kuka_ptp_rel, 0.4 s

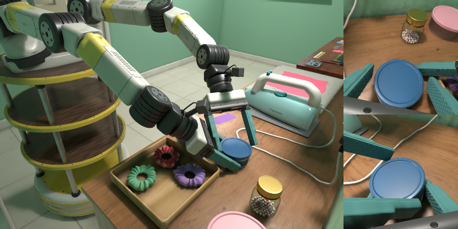R joints -6 85 -12 32 66 39 94, 946 59 18, 53 59 -60, 74 -67 0, 76. L joints 22 83 61 50 116 -29 -13, 953 70 54, 64 -38 -67, -51 -86 0, 94. Camera 1147 -380 431, -59 61 -53, 72 69 1

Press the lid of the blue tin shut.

R: PTP_REL {A1 -0.04, A2 -0.03, A3 -0.10, A4 -0.03, A5 -0.11, A6 0.08, A7 0.21}
R: GRIP(86.8)
L: PTP_REL {A1 2.95, A2 -4.84, A3 -1.32, A4 7.31, A5 -0.83, A6 0.84, A7 4.66}
